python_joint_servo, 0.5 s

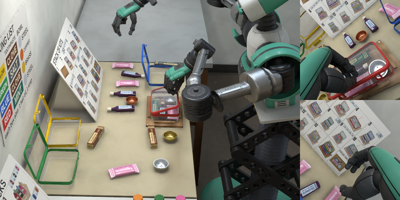R joints 106 73 -85 94 91 -59 3, 595 -344 203, 8 3 -100, 94 33 9, 34, tips 15 22 125, 24 72 125, 6 72 125, -10 40 66, -21 39 60. L joints 90 26 -86 130 47 -102 98, 386 -22 101, -1 -2 -100, -100 1 1, 0, tips 15 -42 124, 24 -51 125, 7 -51 125, -10 -41 60, -22 -40 55. Torso joints 199. Base. Camera 488 1582 1075, 0 -84 -54, -100 0 1
right.servo_j([1.853, 1.269, -1.481, 1.646, 1.582, -1.024, 0.052])
right.gripper.move(0.034)
right.move_thumb(0.015, 0.022, 0.125)
right.move_index(0.024, 0.072, 0.125)
right.move_middle(0.006, 0.072, 0.125)
right.move_ring(-0.010, 0.040, 0.066)
right.move_little(-0.021, 0.039, 0.060)
left.servo_j([1.577, 0.449, -1.497, 2.277, 0.812, -1.780, 1.712])
left.gripper.move(0.000)
left.move_thumb(0.015, -0.042, 0.124)
left.move_index(0.024, -0.051, 0.125)
left.move_middle(0.007, -0.051, 0.125)
left.move_ring(-0.010, -0.041, 0.060)
left.move_little(-0.022, -0.040, 0.055)
torso.move(0.199)
base.move(0.000, 0.000, 0.000)

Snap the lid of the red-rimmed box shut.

right.move_index(0.024, 0.072, 0.126)
right.move_ring(-0.010, 0.040, 0.065)
right.move_little(-0.021, 0.039, 0.059)
left.servo_j([1.524, 0.452, -1.567, 2.292, 0.725, -1.760, 1.747])
left.move_thumb(0.015, -0.045, 0.123)
left.move_index(0.023, -0.050, 0.124)
left.move_middle(0.006, -0.049, 0.124)
left.move_little(-0.021, -0.040, 0.055)
